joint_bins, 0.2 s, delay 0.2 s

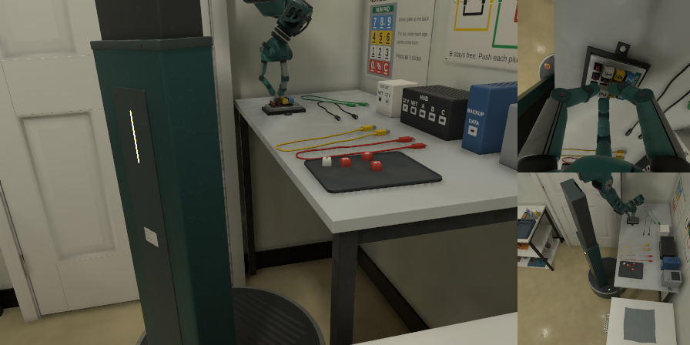R joints -16 21 63 36 -100 68, 428 165 70, 0 -1 -100, 64 -77 0, 15, tips 0 -16 152, 14 8 153, -14 8 152. Torso joints 837. Base. Camera -521 -652 269, 67 65 -36, 68 -73 -4

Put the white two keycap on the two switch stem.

128 129 123 128 131 126 1 128 128 128 128 128 128 128 128 128 128 128 128 128
